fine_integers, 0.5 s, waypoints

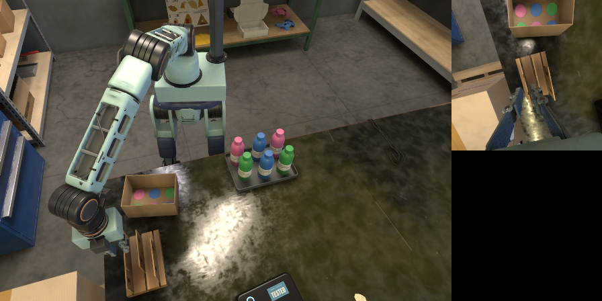R 659 -164 975, -1 0 -100, -23 97 1, 22. Base. Camera 909 104 1747, -60 5 -80, 6 100 2
65878,-16392,97544,3698,-31133,-70,2206,0,0,0

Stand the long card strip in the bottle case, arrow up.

66518,-16659,89537,3598,-31288,-16,2206,-21,24,0
